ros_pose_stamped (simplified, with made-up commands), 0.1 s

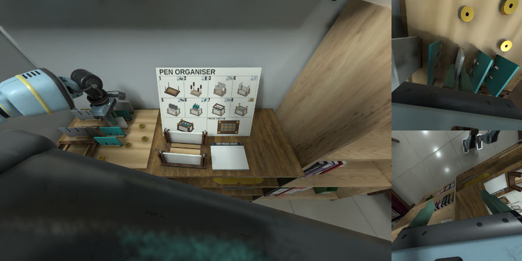R 290 -321 359, 0 0 -100, 0 100 0, 110. L 443 492 61, -1 1 -100, -96 -27 1, 10. Base. Head 15 53. Camera 140 19 543, 58 15 -80, 26 -97 0
right_pose: {position: {x: 0.2896, y: -0.3206, z: 0.3594}, orientation: {x: 0.000, y: 1.000, z: 0.000, w: 0.000}}
right_gripper: {position: 0.1100}
left_pose: {position: {x: 0.4427, y: 0.4917, z: 0.0609}, orientation: {x: 0.796, y: -0.606, z: -0.006, w: 0.001}}
left_gripper: {position: 0.0098}
base: {forward: 0.0000, left: 0.0000, turn_left: 0.000}
head: {pan: 0.260, tilt: 0.931}

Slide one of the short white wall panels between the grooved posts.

left_pose: {position: {x: 0.4426, y: 0.4917, z: 0.0611}, orientation: {x: 0.796, y: -0.606, z: -0.006, w: 0.001}}
left_gripper: {position: 0.0002}
base: {forward: 0.0000, left: 0.0001, turn_left: 0.000}
